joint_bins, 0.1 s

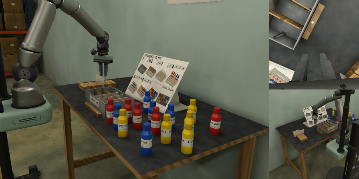R joints 9 19 22 112 -9 52 -16, 487 73 151, 0 0 -100, -55 83 0, 22. Torso joints 521. Base. Camera -96 -1261 482, 50 82 -28, 86 -52 1

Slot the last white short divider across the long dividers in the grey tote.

124 131 131 124 125 128 122 51 128 128 128 128
